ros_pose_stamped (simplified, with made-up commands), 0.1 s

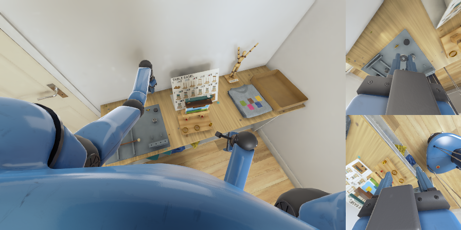R 361 -244 1029, 25 -3 -97, -97 2 -25, 66. L 663 305 994, 1 0 -100, -38 -93 0, 19. Base. Camera 94 15 1734, 47 10 -88, 21 -98 0
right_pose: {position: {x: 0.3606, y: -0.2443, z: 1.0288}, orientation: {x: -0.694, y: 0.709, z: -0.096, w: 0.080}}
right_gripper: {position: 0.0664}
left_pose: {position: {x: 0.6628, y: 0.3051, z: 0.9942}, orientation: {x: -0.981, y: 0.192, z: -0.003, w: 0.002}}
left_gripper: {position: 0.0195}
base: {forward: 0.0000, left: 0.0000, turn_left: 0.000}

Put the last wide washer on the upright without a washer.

right_pose: {position: {x: 0.3605, y: -0.2448, z: 1.0291}, orientation: {x: -0.694, y: 0.709, z: -0.096, w: 0.080}}
left_pose: {position: {x: 0.6621, y: 0.2538, z: 1.0078}, orientation: {x: -0.980, y: 0.197, z: 0.000, w: -0.004}}
left_gripper: {position: 0.0000}
base: {forward: 0.0000, left: 0.0001, turn_left: 0.000}
